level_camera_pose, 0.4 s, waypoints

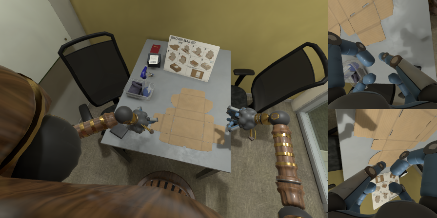R 419 865 424, -46 80 38, -61 -60 52, 15, tips 0 0 179, 35 0 132, 0 34 132, -34 0 132. L -121 860 385, 21 94 25, 17 22 -96, 15, tips 0 0 178, 34 0 132, 0 -35 132, -34 0 132. Base. Head 20 60. Camera 1030, 0 87 50, 100 0 0
R605716356454580538439440552015t500500500i500500500m500500500r500500500 L470715346521594525517522404015t500500500i500500500m500500500r500500500 B500500500 E500500

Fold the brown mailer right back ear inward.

Rm500500501 L470715346522594525517522404016 B527439557
